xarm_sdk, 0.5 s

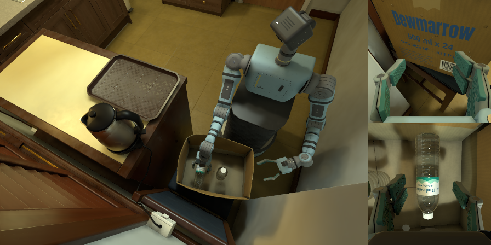R 569 -177 588, 33 -1 -95, 23 -97 9, 82. L 425 160 595, 57 -71 -41, -78 -62 0, 83. Camera 755 -72 1720, -34 -27 -90, -45 89 -10
right.set_servo_cartesian([569.1, -177.1, 587.7, 174.4, -18.2, 15.2])
right.set_gripper_position(579)
left.set_servo_cartesian([425.4, 160.3, 594.7, -179.8, -65.9, -51.7])
left.set_gripper_position(591)

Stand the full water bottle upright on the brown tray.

right.set_servo_cartesian([571.1, -174.8, 564.7, 174.5, -18.1, 14.9])
left.set_servo_cartesian([425.4, 160.3, 594.5, -179.8, -66.0, -51.7])
